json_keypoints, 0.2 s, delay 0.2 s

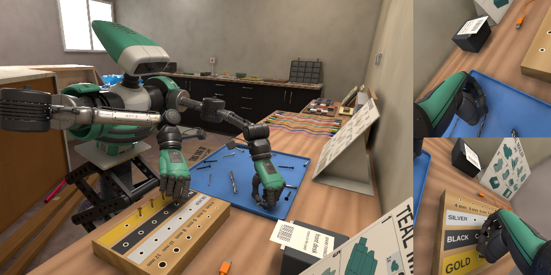R 519 -272 50, -5 -19 -98, 82 -57 7, 0, tips 17 37 106, 19 53 107, 6 45 64, -10 42 58, -21 41 52. L 697 -90 -1, -11 -1 -99, -85 53 9, 0, tips 18 -37 106, 19 -54 106, 6 -43 70, -10 -40 62, -21 -39 56. Base. Camera 862 -737 426, -46 83 -32, 87 49 4
{"right": {"points": [524.8, -249.2, 167.9, 511.2, -265.9, 49.5, 527.6, -277.2, 50.9], "thumb": [17.4, 36.8, 105.7], "index": [19.3, 53.4, 107.3], "middle": [6.4, 44.9, 64.4], "ring": [-9.9, 42.2, 57.7], "little": [-21.2, 41.5, 52.2]}, "left": {"points": [710.1, -88.0, 118.3, 688.3, -84.4, -0.1, 705.2, -94.9, -1.9], "thumb": [17.8, -37.0, 105.7], "index": [19.1, -53.5, 106.2], "middle": [6.1, -43.4, 70.4], "ring": [-9.6, -40.1, 62.3], "little": [-20.9, -39.3, 56.3]}, "base": [0.0, 0.0, 0.000]}

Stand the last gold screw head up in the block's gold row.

{"right": {"points": [525.6, -249.4, 165.6, 511.5, -266.1, 47.2, 527.9, -277.4, 48.5], "thumb": [17.5, 35.8, 105.7], "index": [19.3, 54.4, 107.3], "middle": [6.4, 44.9, 64.3], "ring": [-9.9, 42.2, 57.5], "little": [-20.9, 41.5, 52.1]}, "left": {"points": [711.0, -87.5, 122.9, 688.4, -83.3, 4.7, 705.3, -93.8, 2.8], "thumb": [17.7, -40.0, 104.7], "index": [19.2, -51.7, 106.0], "middle": [6.1, -43.5, 66.2], "ring": [-9.6, -41.2, 58.1], "little": [-20.9, -39.9, 53.3]}, "base": [0.0, 0.1, 0.000]}
